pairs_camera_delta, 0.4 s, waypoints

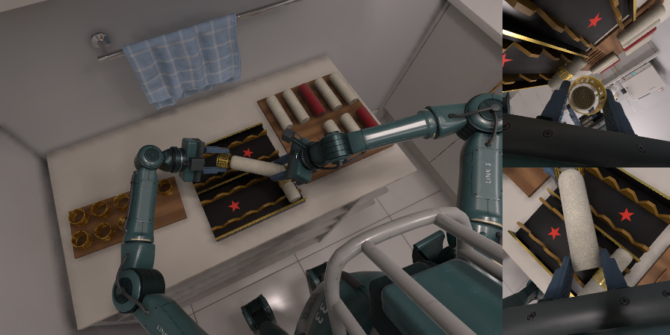R 72 8 837, -57 25 78, 22 -87 44, 38. L -81 -21 855, 84 -1 54, 16 -95 -27, 45. Base. Camera 893, 0 -44 -90

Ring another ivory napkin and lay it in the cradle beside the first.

R: position x=+0 y=+0 z=+0 rotation rx=+0.1 ry=+0.3 rz=+0.5 grip=-11 | L: position x=+39 y=+7 z=-4 rotation rx=+0.2 ry=-0.6 rz=+0.4 grip=-11 | base forward=+0 left=+0 turn_left=+0.0
